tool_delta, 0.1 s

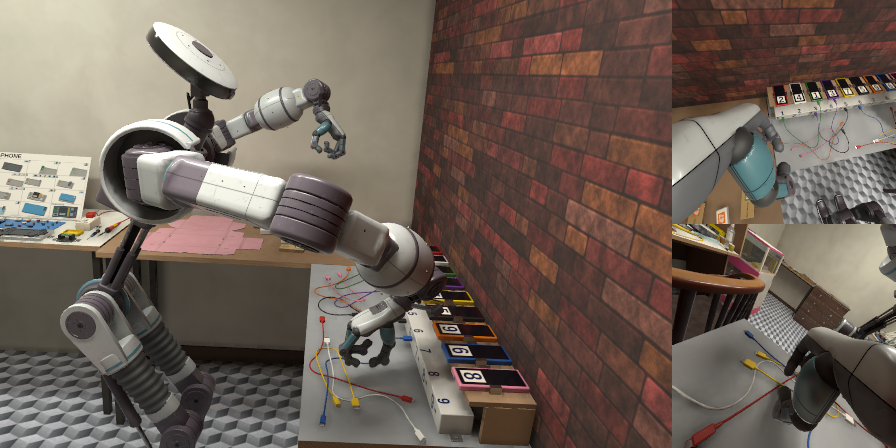R 106 654 1067, -10 99 -5, -97 -11 -22, 10, tips 24 37 133, 26 80 135, 9 54 92. L -27 288 1848, -33 81 -49, -90 -42 -8, 9, tips 24 -37 133, 26 -80 135, 9 -54 93. Base. Camera 707, 2 28 96, 100 -6 0

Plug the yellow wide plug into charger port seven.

R529523508500497517499t500500500i500500500m500500500 L499500500500500500499t500500500i499499500m500500500 B500500500
